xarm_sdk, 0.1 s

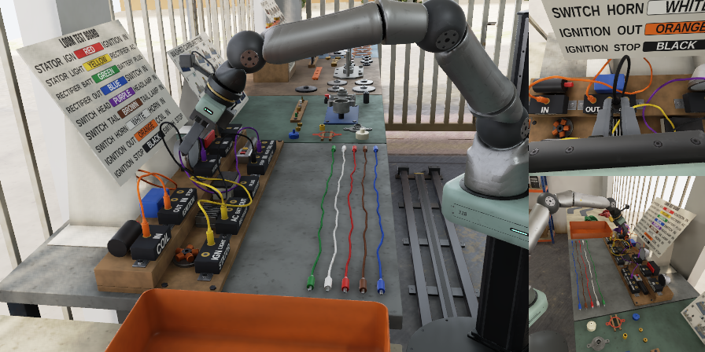R 713 -311 182, 41 -44 -80, -74 -68 0, 10. Base. Camera 1241 560 527, -59 -71 -39, -75 65 -5
arm.set_servo_cartesian([712.9, -311.5, 182.3, 179.8, -36.9, -47.3])
arm.set_gripper_position(81)
base.move(0.0, 0.0, 0.0)

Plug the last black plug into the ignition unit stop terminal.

arm.set_servo_cartesian([713.0, -332.4, 156.8, 180.6, -40.9, -40.8])
arm.set_gripper_position(2)
base.move(0.0, -0.1, 0.0)
